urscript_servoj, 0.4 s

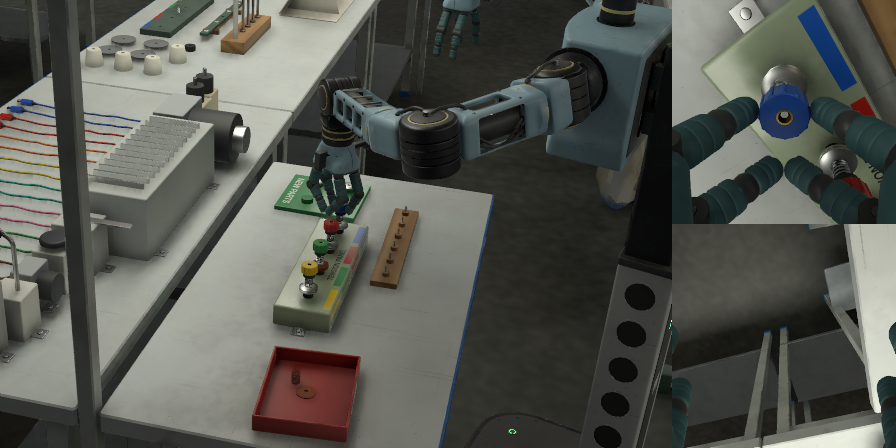R joints 112 55 -94 111 -73 98 148, 426 -205 284, 0 0 -100, 0 100 0, 112, tips 19 -66 131, 19 66 131, -19 66 131, -19 -66 131. L joints 74 69 -83 109 -98 84 -159, 442 305 102, 0 0 -100, -94 33 0, 27, tips 19 22 131, 19 -22 131, -19 -8 127, -19 8 127. Torso joints 750. Base. Camera -331 1830 981, 40 -79 -47, -88 -48 6
servoj([1.9528, 0.9542, -1.6391, 1.9444, -1.2756, 1.7155, 2.5751]) # right
rq_move(0) # right
set_thumb([0.019, -0.066, 0.131]) # right
set_index([0.019, 0.066, 0.131]) # right
set_middle([-0.019, 0.066, 0.131]) # right
set_ring([-0.019, -0.066, 0.131]) # right
servoj([1.2945, 1.1998, -1.4519, 1.9086, -1.7104, 1.4691, -2.7677]) # left
rq_move(194) # left
set_thumb([0.019, 0.022, 0.131]) # left
set_index([0.019, -0.022, 0.131]) # left
set_middle([-0.019, -0.008, 0.127]) # left
set_ring([-0.019, 0.008, 0.127]) # left
set_torso([0.750])
set_base([0.000, 0.000, 0.0000])

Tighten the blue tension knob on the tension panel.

servoj([1.2404, 1.2448, -1.4046, 1.9940, -1.7280, 1.4759, -1.6536]) # left
rq_move(180) # left
set_thumb([0.018, 0.024, 0.131]) # left
set_index([0.019, -0.025, 0.130]) # left
set_middle([-0.019, -0.023, 0.131]) # left
set_ring([-0.019, 0.023, 0.131]) # left
set_base([0.000, 0.000, -0.0003])
